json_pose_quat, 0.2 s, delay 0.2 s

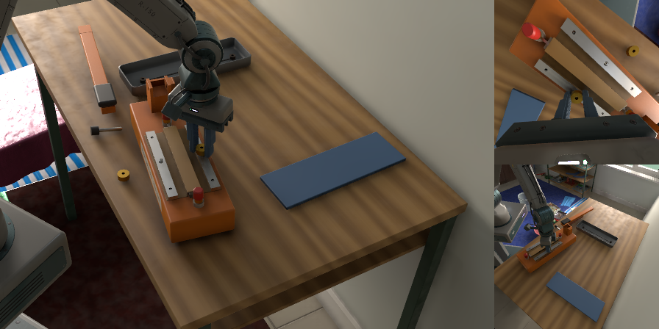R 451 -224 86, 0 -1 -100, -10 100 -1, 21. Base. Camera -326 -757 909, 64 36 -68, 52 -86 4
{"arm": {"position": [0.451, -0.224, 0.086], "rotation": [0.002, -0.049, 0.999, -0.004], "gripper": 0.021}, "base": [0.000, 0.000, 0.000]}

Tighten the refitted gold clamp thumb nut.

{"arm": {"position": [0.451, -0.223, 0.086], "rotation": [0.002, -0.049, 0.999, -0.003], "gripper": 0.036}, "base": [0.000, 0.000, 0.001]}
